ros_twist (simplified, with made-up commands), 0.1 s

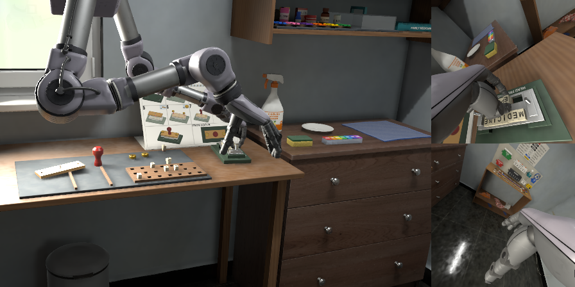R 385 -348 1072, 0 0 -100, 100 0 0, 96, tips 15 -12 123, 26 105 124, 5 106 125, -16 106 122, -40 102 103. L 514 409 851, 0 0 -100, -92 -38 0, 5, tips 15 -32 124, 22 -60 126, 5 -45 63, -12 -42 56, -28 -40 51. Base. Camera 127 -1410 1413, 16 94 -29, 99 -15 6

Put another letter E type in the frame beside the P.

right_twist: {linear: {x: 0.000, y: 0.000, z: 0.000}, angular: {x: 0.00, y: 0.00, z: 0.00}}
right_gripper: {position: 0.096}
right_thumb: {thumb_x: 0.000, thumb_y: 0.000, thumb_z: 0.000}
right_index: {index_x: 0.000, index_y: 0.000, index_z: 0.000}
right_middle: {middle_x: 0.000, middle_y: 0.000, middle_z: 0.000}
right_ring: {ring_x: 0.000, ring_y: 0.000, ring_z: 0.000}
right_little: {little_x: 0.000, little_y: 0.000, little_z: 0.000}
left_twist: {linear: {x: 0.000, y: 0.000, z: 0.000}, angular: {x: 0.00, y: 0.00, z: 0.00}}
left_gripper: {position: 0.006}
left_thumb: {thumb_x: -0.005, thumb_y: 0.020, thumb_z: 0.005}
left_index: {index_x: 0.000, index_y: -0.020, index_z: 0.005}
left_middle: {middle_x: 0.000, middle_y: 0.000, middle_z: 0.000}
left_ring: {ring_x: 0.000, ring_y: 0.015, ring_z: -0.001}
left_little: {little_x: -0.001, little_y: 0.015, little_z: -0.001}
cmd_vel: {linear: {x: 0.000, y: 0.000}, angular: {z: 0.00}}
